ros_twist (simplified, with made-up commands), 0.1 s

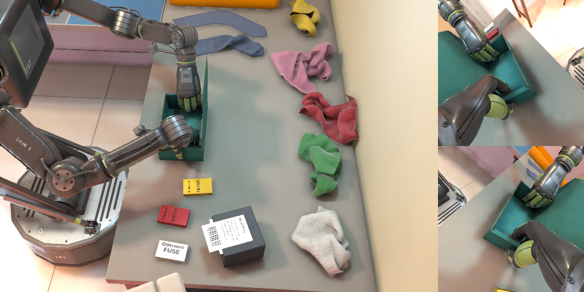R 523 -162 792, 1 -14 -99, 3 99 -14, 4, tips 15 39 122, 22 58 123, 4 59 123, -13 60 121, -28 61 110. L 512 51 793, 0 14 -99, -11 98 14, 6, tips 15 -40 123, 21 -58 125, 5 -64 123, -13 -62 121, -28 -62 109. Base. Camera 682 -933 1853, -3 61 -79, 100 6 0

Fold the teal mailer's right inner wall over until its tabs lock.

right_twist: {linear: {x: 0.029, y: -0.002, z: -0.019}, angular: {x: 0.00, y: 0.05, z: 0.00}}
right_gripper: {position: 0.000}
right_thumb: {thumb_x: 0.000, thumb_y: 0.000, thumb_z: 0.000}
right_index: {index_x: 0.000, index_y: 0.000, index_z: 0.000}
right_middle: {middle_x: 0.000, middle_y: 0.000, middle_z: 0.000}
right_ring: {ring_x: 0.000, ring_y: 0.000, ring_z: 0.000}
right_little: {little_x: 0.000, little_y: 0.000, little_z: 0.000}
left_twist: {linear: {x: 0.029, y: -0.002, z: -0.019}, angular: {x: 0.00, y: 0.05, z: 0.00}}
left_gripper: {position: 0.000}
left_thumb: {thumb_x: 0.000, thumb_y: 0.000, thumb_z: 0.000}
left_index: {index_x: 0.000, index_y: 0.000, index_z: 0.000}
left_middle: {middle_x: 0.000, middle_y: 0.000, middle_z: 0.000}
left_ring: {ring_x: 0.000, ring_y: 0.000, ring_z: 0.000}
left_little: {little_x: 0.000, little_y: 0.000, little_z: 0.000}
cmd_vel: {linear: {x: 0.156, y: 0.005}, angular: {z: 0.00}}
